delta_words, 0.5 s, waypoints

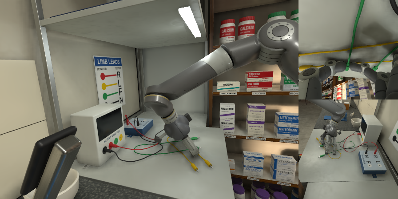R 160 343 624, 50 85 18, -17 -11 98, 7, tips 0 -17 158, 30 118 163, 0 13 160, -30 115 165. Base. Camera 352, -1 19 98, 100 6 0

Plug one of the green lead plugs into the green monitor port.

R left 1 up 26 near 2 tipnear 3 ccw 3 tipleft 1 close 7t500503498i500494504m500496498r500497502 B500500500
